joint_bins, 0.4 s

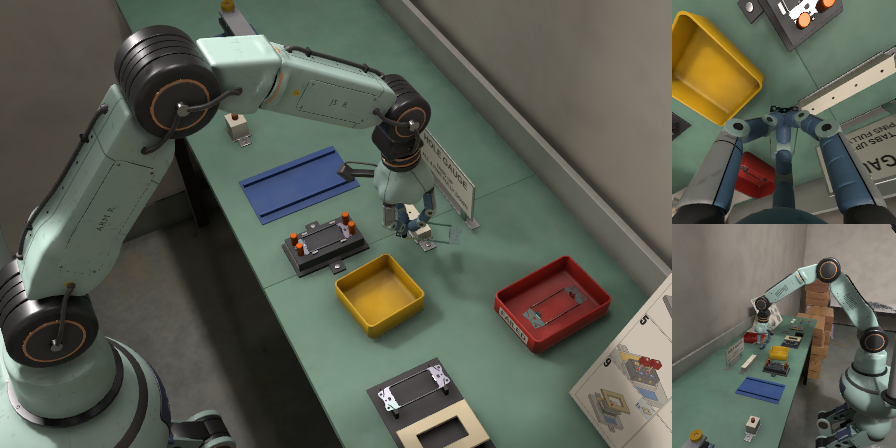R joints 0 26 92 -1 51 -23, 522 -8 937, 3 -2 -100, 92 39 2, 1, tips 0 -9 146, 7 4 147, -8 4 147. Torso joints 241. Base. Camera 108 -754 1940, 24 61 -76, 89 -45 -8

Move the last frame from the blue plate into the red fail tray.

158 156 81 137 146 40 0 128 128 128 128 128 128 128 128 128 128 128 128 128
